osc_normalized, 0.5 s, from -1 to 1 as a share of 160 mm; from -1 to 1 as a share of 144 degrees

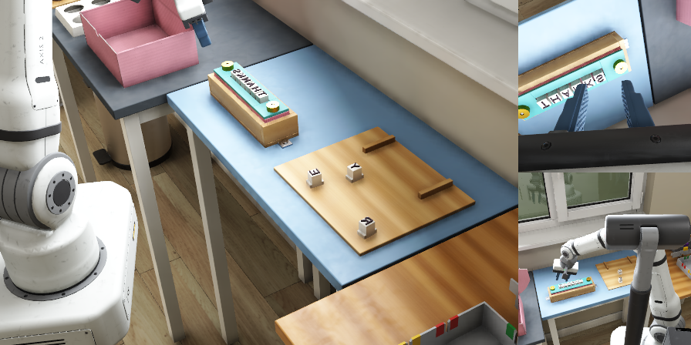R 321 475 190, 17 31 -93, -18 94 28, 36. Camera 398 -949 877, 0 81 -59, 99 -7 -9

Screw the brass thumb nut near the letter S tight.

done
